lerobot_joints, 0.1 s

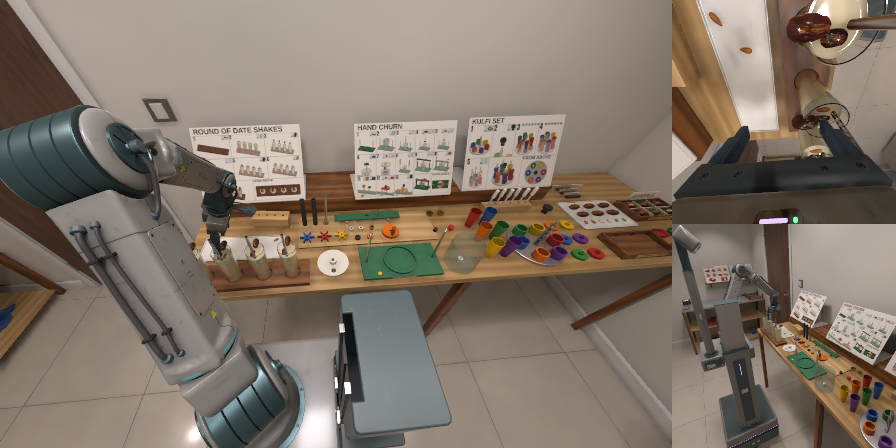R joints 54 27 -26 112 40 47 74, 245 -445 162, 29 0 -96, -1 100 0, 100. Torso joints 525. Base. Head -95 47. Camera -83 70 736, -6 -69 -73, -100 8 0
{"j1.pos": 53.6, "j2.pos": 27.0, "j3.pos": -26.5, "j4.pos": 111.8, "j5.pos": 39.7, "j6.pos": 47.5, "j7.pos": 74.2, "grip.pos": 91, "t1.pos": 524.6, "forward.pos": 0.0, "left.pos": 0.0, "turn_left.pos": 0.0, "pan.pos": -94.7, "tilt.pos": 46.5}

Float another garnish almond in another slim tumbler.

{"j1.pos": 54.1, "j2.pos": 27.9, "j3.pos": -25.8, "j4.pos": 112.2, "j5.pos": 40.8, "j6.pos": 46.3, "j7.pos": 72.9, "grip.pos": 91, "t1.pos": 524.6, "forward.pos": 0.0, "left.pos": 0.0, "turn_left.pos": 0.0, "pan.pos": -94.6, "tilt.pos": 46.5}
